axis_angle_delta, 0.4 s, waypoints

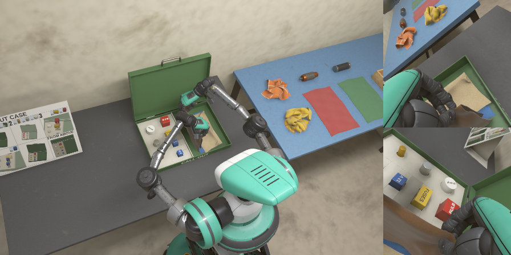R 646 -124 121, 0 0 -100, 19 98 0, 0, tips 15 44 122, 21 55 125, 4 55 124, -13 52 122, -27 54 110. L 470 -95 141, -1 -1 -100, 12 99 -1, 0, tips 16 -45 122, 21 -58 126, 4 -55 124, -12 -52 122, -28 -53 109. Base. Camera -196 585 1637, 41 -37 -83, -53 -84 12

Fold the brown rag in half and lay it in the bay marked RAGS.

right position: -0.4 -2.5 -2.6; rotation: -0.04 -0.06 -1.00 0.6; thumb: 0.1 0.9 -0.4; index: -0.1 -0.8 -0.3; middle: 0.0 0.0 -0.1; ring: 0.0 0.0 0.0; little: 0.0 0.0 0.0
left position: -0.4 -3.0 -2.8; rotation: -0.16 0.01 -0.99 2.8; thumb: 0.1 -0.9 -0.3; index: -0.1 1.0 -0.3; middle: 0.0 0.1 -0.1; ring: 0.0 -0.1 0.0; little: 0.0 0.0 0.0
base: 0.0 0.0 0.0
